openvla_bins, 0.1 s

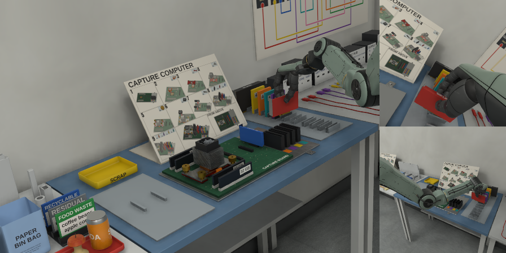R 347 -111 1818, -12 86 50, -52 -48 71, 12, tips 19 40 149, 30 71 150, 8 71 149, -13 51 67. Base. Camera 1493, -11 -93 -36

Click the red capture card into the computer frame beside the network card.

121 129 118 130 141 133 0 128 128 128 128 128 128 128 128 128 128 128 128 128 128 128
